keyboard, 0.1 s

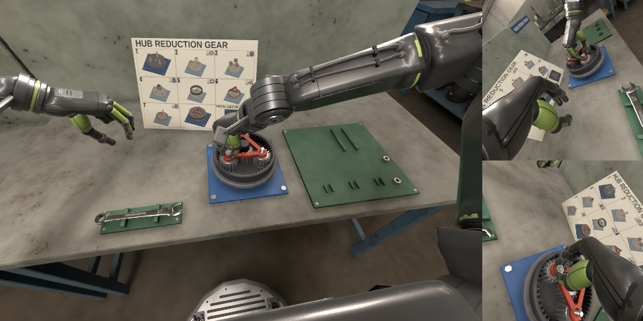R -33 384 351, 1 100 0, -71 0 70, 10, tips 14 33 124, 24 58 125, 6 57 125, -10 43 56, -22 41 51. L -290 318 339, 16 98 8, -86 18 -48, 26, tips 15 -27 124, 23 -67 126, 6 -67 125, -10 -40 66, -21 -39 59. Base. Head -9 50. Camera 488, 0 77 64, 100 0 0

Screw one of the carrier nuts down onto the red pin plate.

R> e11 x10
